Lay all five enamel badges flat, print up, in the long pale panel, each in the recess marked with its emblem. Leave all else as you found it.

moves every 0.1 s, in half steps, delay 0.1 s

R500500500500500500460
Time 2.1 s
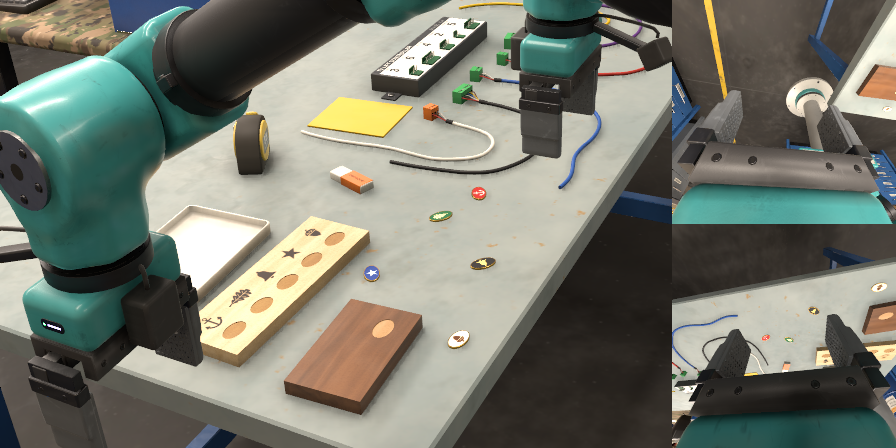C532 R548623489500600501449501414094 L454616386500600500551500586094

R496504499498494496460
R488510496495486493460
R477520494492468484460
R467530494490450474460
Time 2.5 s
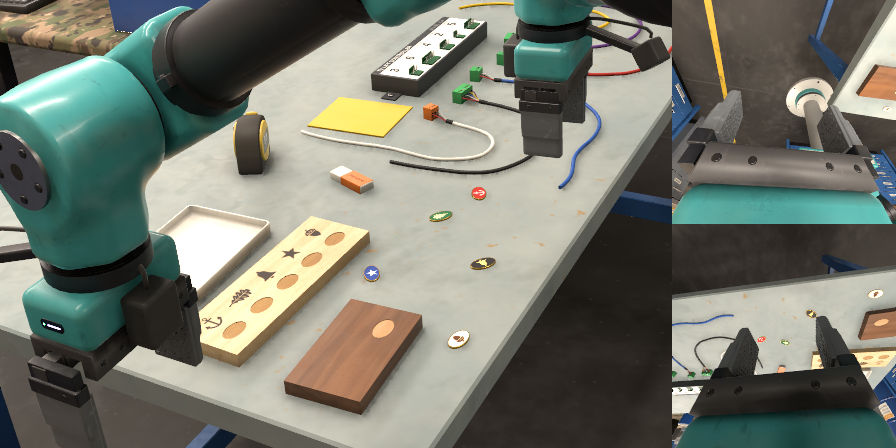C532 R546624489504600499456500410067 L454616386499600500551500586094

R455544489490434464467
R450552489495424458500
R446566488499422456500
R452576490504430460500
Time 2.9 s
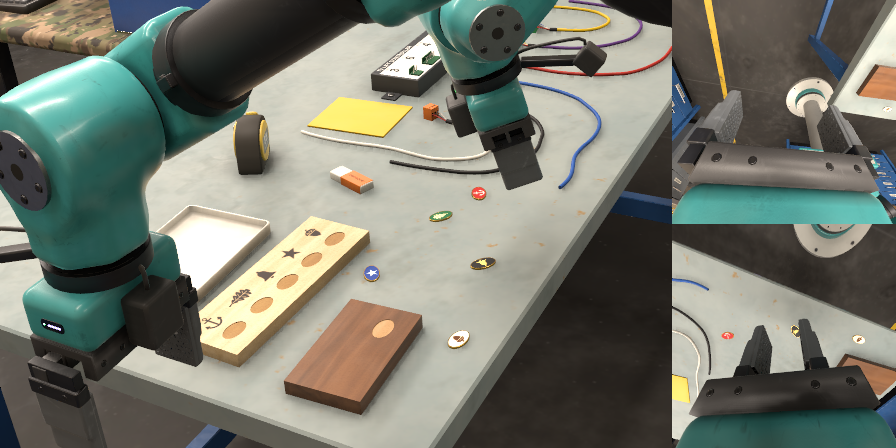C532 R536634487533594503507501400031 L454616386499600500551500586094

R463572491507448472500
R477562494505470484500
R488542498502488494500
R496526499
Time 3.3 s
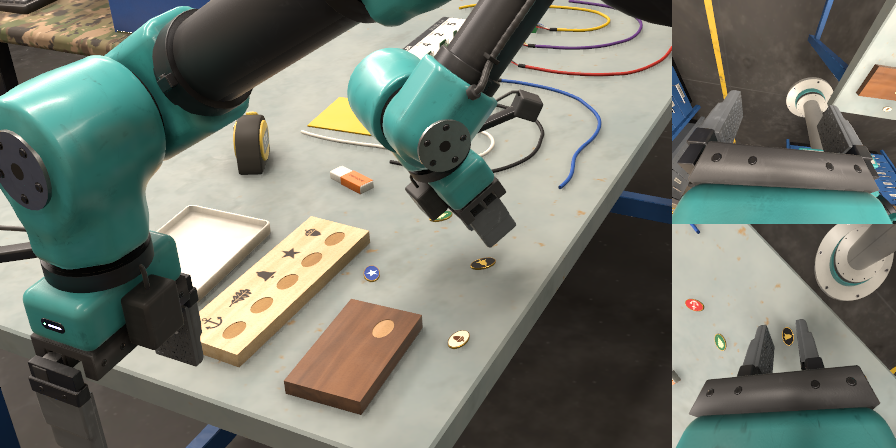C532 R529649485547586519538499408030 L454616386499600500551500586094

R500510500
R500504500
hold
hold
R503502500
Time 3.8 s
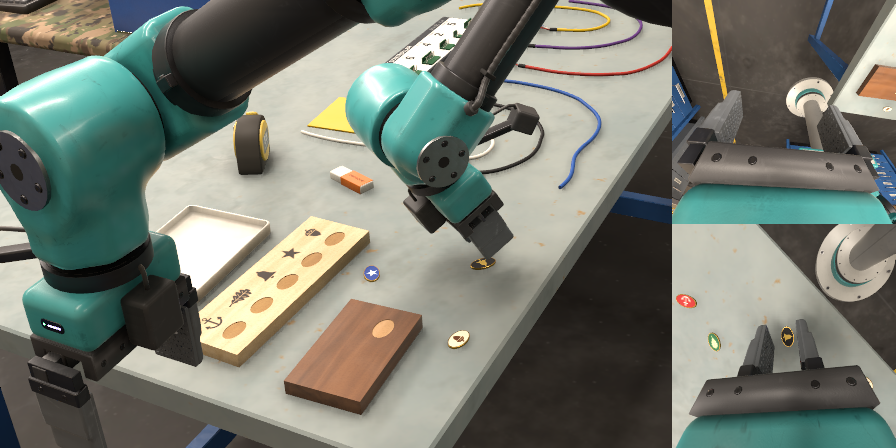C532 R528651485546587519539500408030 L454616386500600500551500586094

R504510501
R509520502
R507522501
R504518501
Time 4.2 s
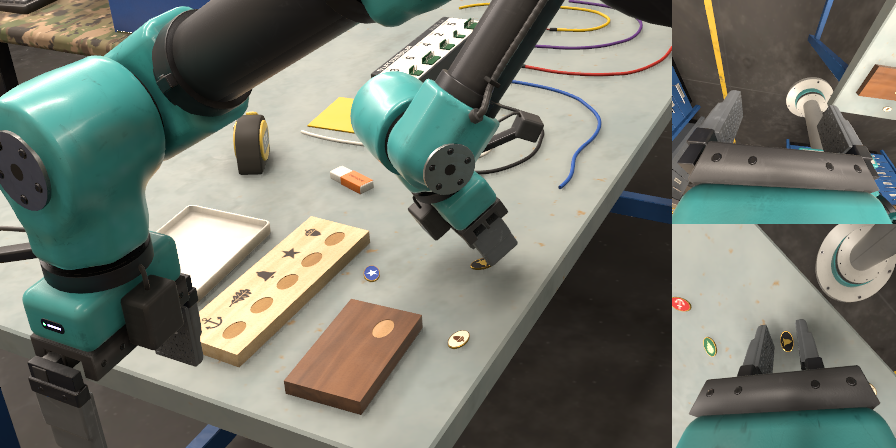C532 R530654485546587519539499408030 L454616386500600500551500586094

R502512501
R500508500
hold
R500502500500500500484
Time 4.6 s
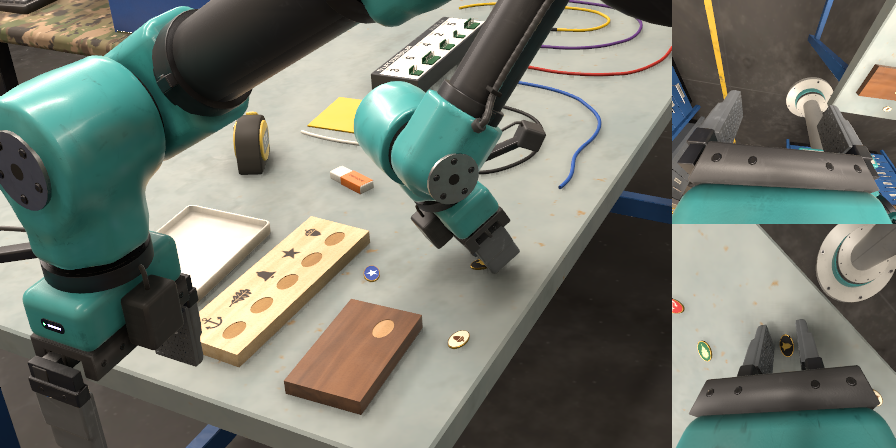C532 R530656486546587519539500408030 L454616386500600500551500586094

hold
hold
hold
R501502498500500500500
hold
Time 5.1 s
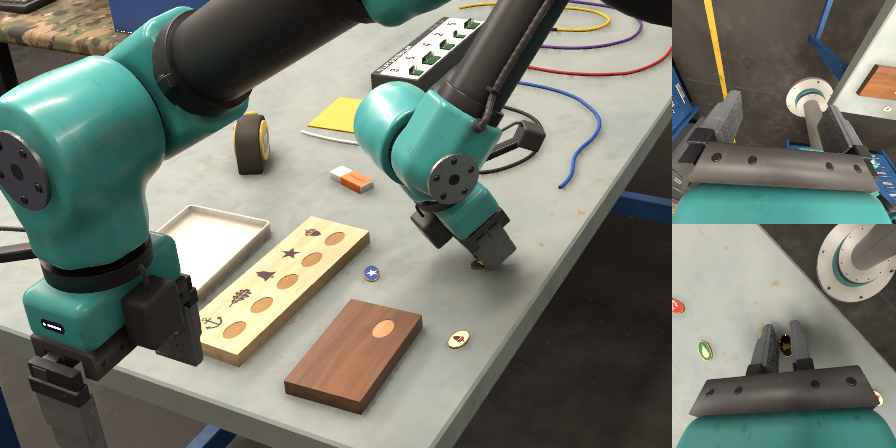C532 R530656486546587519539500408017 L454616386500600500551500586094

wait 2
R496490499500504500500
R488476496500510500500
R471468492500530500500
R456468488498554499500
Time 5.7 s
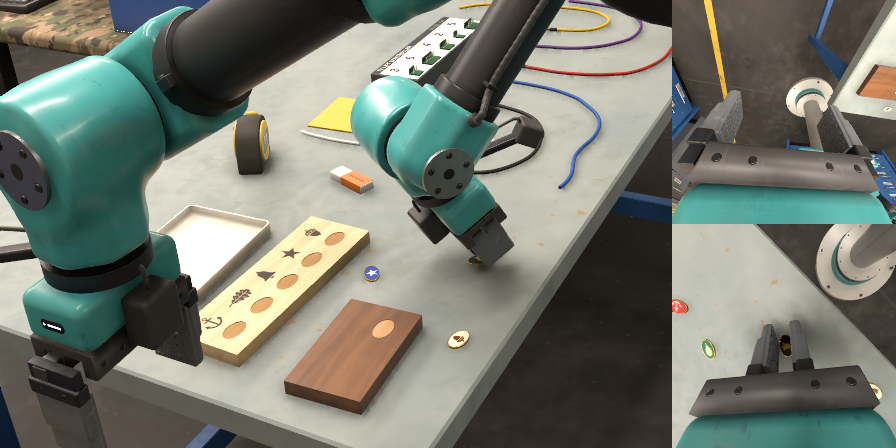C532 R529654485547587518535500406017 L454616386500600500551500586094

R446472485498576499500
R438478481500590500500
R432482482500594500500
R430486482498596499500
